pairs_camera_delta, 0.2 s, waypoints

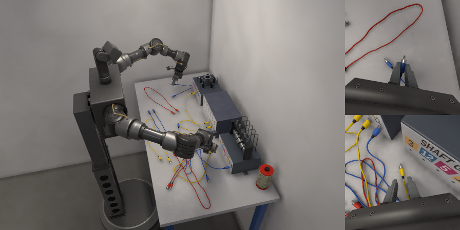R 239 226 1746, 24 38 90, 90 26 -35, 26. L 6 -261 2231, -31 65 70, 23 -66 71, 13. Base. Camera 1413, -4 -74 -67

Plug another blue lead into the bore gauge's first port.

R: position x=+0 y=+0 z=+0 | L: position x=+5 y=-2 z=+1 rotation rx=+0.4 ry=+7.4 rz=+6.7 grip=-13 | base forward=+0 left=+0 turn_left=+0.0
